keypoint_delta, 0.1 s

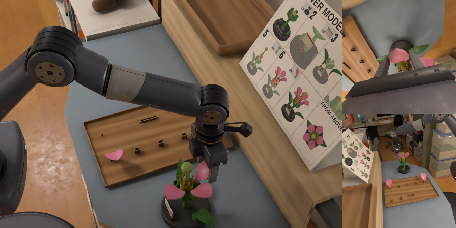R 88 935 694, 1 100 -1, 35 -1 -94, 56. Base. Camera 1098, 0 73 68, 100 0 0

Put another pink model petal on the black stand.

R500493499497500508503500493 B500500500
